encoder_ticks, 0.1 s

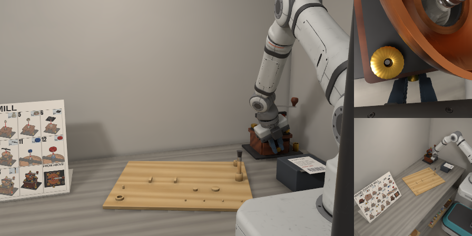R joints 10 54 91 -52 28 37, 683 -191 43, 19 -41 -89, -7 -91 41, 17. Torso joints 512. Base. Camera -391 449 488, 94 -23 -26, -25 -97 -3
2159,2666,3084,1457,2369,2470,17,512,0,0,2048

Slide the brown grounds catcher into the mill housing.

2159,2666,3083,1455,2369,2473,32,512,0,0,2048
